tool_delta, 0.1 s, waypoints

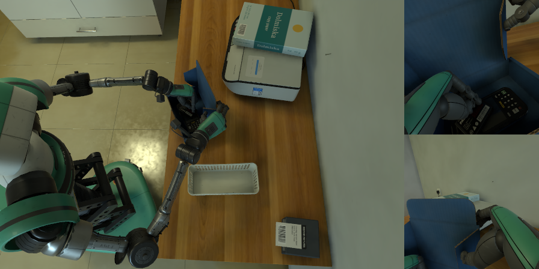R -31 900 484, -2 60 80, 87 -38 31, 45, tips 12 15 125, 24 76 125, 6 75 125, -10 40 66, -21 40 59. L -122 1036 563, 23 92 -32, -94 12 -32, 0, tips 16 -54 119, 26 -47 125, 5 -37 114, -10 -44 55, -23 -42 50. Base. Camera 1078, -7 92 39, 100 8 0

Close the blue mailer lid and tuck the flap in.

R499502503500500501478t503510499i500497500m500498499r500500498l500500498 L492505518498499499500t502498499i497506498m500493506r500500499l501500501 B500500500
